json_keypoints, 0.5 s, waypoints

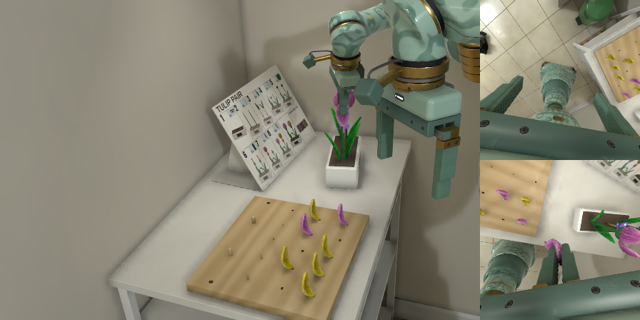R 237 -486 317, -5 -19 -98, -26 -95 19, 8. L 445 64 471, 0 0 -100, 0 -100 0, 110. Base. Camera 826 552 817, -25 -85 -47, -94 33 -10
{"right": {"points": [242.9, -463.6, 434.6, 241.0, -473.1, 314.2, 233.8, -499.1, 319.6]}, "left": {"points": [445.4, 64.1, 591.0, 445.4, -1.0, 471.0, 445.2, 129.0, 471.0]}, "base": [0.0, 0.0, 0.000]}

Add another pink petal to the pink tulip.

{"right": {"points": [196.4, -549.5, 505.1, 186.7, -556.1, 384.9, 166.2, -571.5, 390.3]}, "left": {"points": [445.7, 64.0, 590.9, 445.7, -1.0, 470.9, 445.6, 129.0, 470.8]}, "base": [-0.4, 0.0, 0.000]}
